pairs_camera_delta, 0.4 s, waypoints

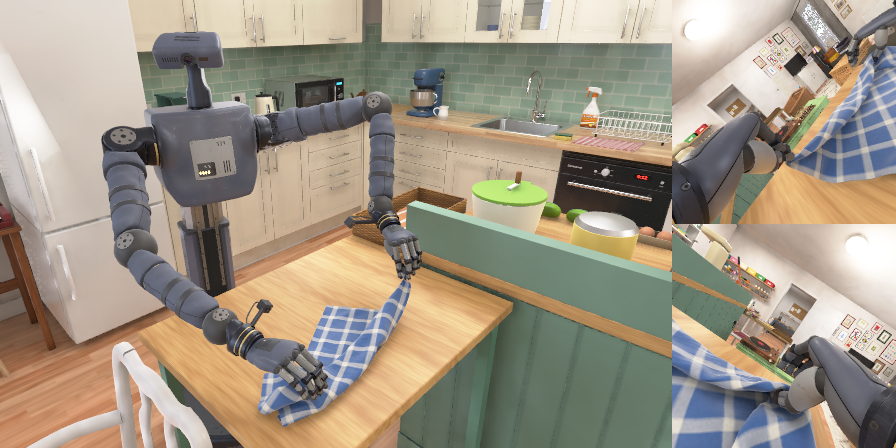R -44 312 857, 60 80 5, 62 -43 -66, 31, tips 15 24 124, 21 70 125, 4 70 125, -12 70 121, -27 72 109. L 170 127 1143, 22 97 -14, -15 17 97, 0, tips 9 -51 121, 20 -42 123, 4 -56 128, -13 -47 121, -28 -49 109. Base. Camera 679, -2 -92 -40

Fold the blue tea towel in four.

R: position x=-5 y=-14 z=+0 grip=-1 thumb thumb_x=+0 thumb_y=-1 thumb_z=+0 index index_x=-1 index_y=+1 index_z=+0 middle middle_x=+0 middle_y=+0 middle_z=+0 ring ring_x=+0 ring_y=+0 ring_z=+0 little little_x=-1 little_y=-1 little_z=+0 | L: position x=+0 y=+0 z=+0 rotation rx=+0.0 ry=+0.7 rz=+0.2 thumb thumb_x=+9 thumb_y=-21 thumb_z=-11 index index_x=-1 index_y=+9 index_z=-5 middle middle_x=+0 middle_y=+14 middle_z=-7 ring ring_x=+0 ring_y=+0 ring_z=+0 little little_x=+0 little_y=-1 little_z=+0 | base forward=+0 left=+0 turn_left=+0.0
